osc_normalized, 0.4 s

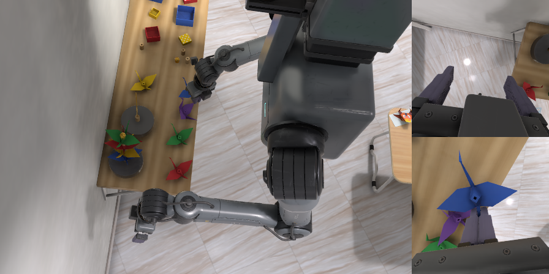R 234 -274 856, 10 -2 -99, -80 -60 -7, 5. L 364 250 1029, 21 0 -98, 0 -100 0, 94. Base. Camera 284 612 2484, -5 -41 -91, -99 -8 10

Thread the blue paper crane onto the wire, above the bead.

[0.050, 0.230, 0.500, -0.001, -0.001, -0.194, 0.87, 0.000, 0.000, 0.000, 0.000, 0.000, 0.000, -1.00, 0.000, 0.000, 0.000]
